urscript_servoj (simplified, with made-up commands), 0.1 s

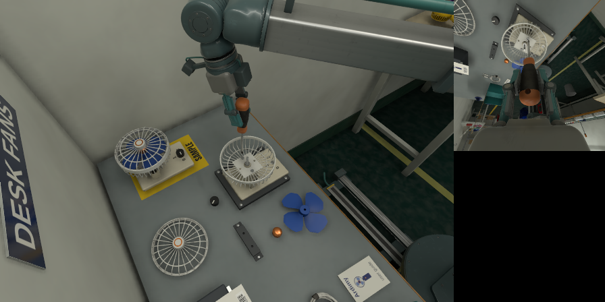R joints -45 95 263 262 3 -110 -167, 690 663 1070, -21 -16 -96, 55 -84 1, 32. Torso joints 708. Base. Camera 340 892 1518, 51 -27 -82, -52 -85 -4
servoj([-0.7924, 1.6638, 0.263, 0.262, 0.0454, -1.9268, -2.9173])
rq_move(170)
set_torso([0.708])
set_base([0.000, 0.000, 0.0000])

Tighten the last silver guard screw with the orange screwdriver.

servoj([-0.7925, 1.6621, 0.263, 0.262, 0.0454, -1.9253, -2.9186])
rq_move(255)
set_base([0.000, 0.000, 0.0001])
